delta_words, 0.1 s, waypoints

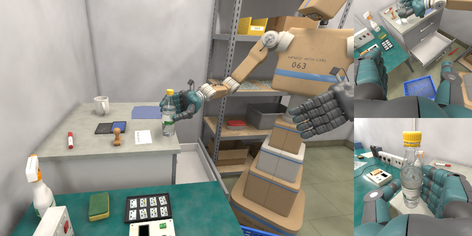R -16 338 782, -71 22 -67, -68 -1 73, 52, tips 0 -43 180, 43 34 183, 14 34 183, -14 34 183, -43 34 183. L 462 258 621, -74 59 31, 47 14 87, 156, tips 0 97 180, 43 -93 183, 14 -93 183, -14 -93 183, -43 -93 183. Camera 1362, 2 42 91, 100 -4 0

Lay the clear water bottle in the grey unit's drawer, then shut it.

R right 50 up 20 away 40 tipaway 6 ccw 3 tipleft 7 close 15t500512498i500495499m500495499r500495499l500495499 L right 2 tipaway 0
